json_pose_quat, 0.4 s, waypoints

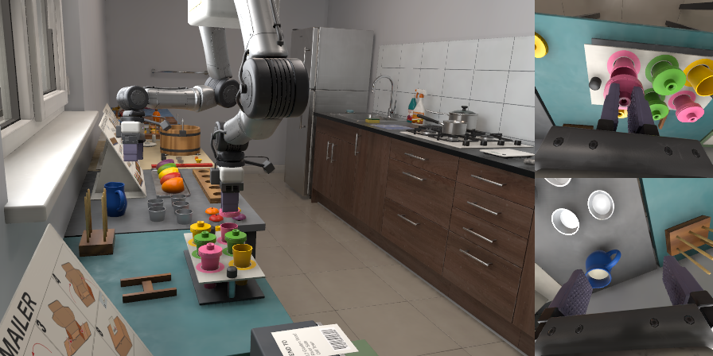R 244 -182 985, 1 15 -99, 18 97 15, 94. L 26 163 927, 0 0 -100, 10 100 0, 15. Base. Camera 265 1199 1262, -30 -92 -24, -95 30 4
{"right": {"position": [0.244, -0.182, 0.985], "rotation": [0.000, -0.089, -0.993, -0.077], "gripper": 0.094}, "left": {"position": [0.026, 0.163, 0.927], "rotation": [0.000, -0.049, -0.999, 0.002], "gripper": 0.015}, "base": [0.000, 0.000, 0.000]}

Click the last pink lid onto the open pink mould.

{"right": {"position": [0.244, -0.183, 0.985]}, "left": {"position": [0.026, 0.163, 0.912], "rotation": [0.000, -0.050, -0.999, 0.001], "gripper": 0.009}}
